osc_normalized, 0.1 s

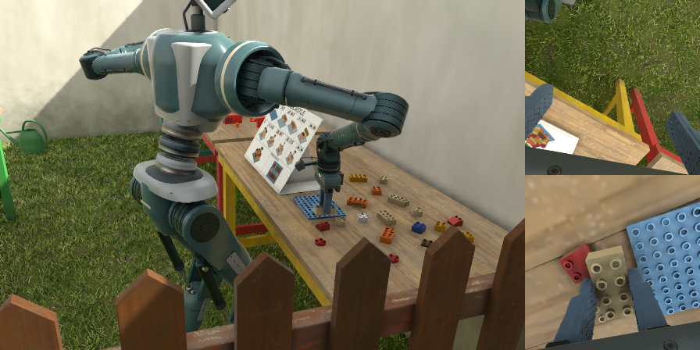R 312 -240 55, 0 1 -100, 49 87 1, 31. L 199 431 282, 0 0 -100, -1 100 0, 110. Base. Camera -615 -1077 653, 58 72 -37, 78 -62 2

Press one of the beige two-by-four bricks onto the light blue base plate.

[0.058, 0.090, -0.027, 0.006, -0.007, 0.035, 1.00, 0.000, 0.000, 0.000, 0.000, 0.000, 0.000, -1.00, 0.000, 0.000, 0.000]
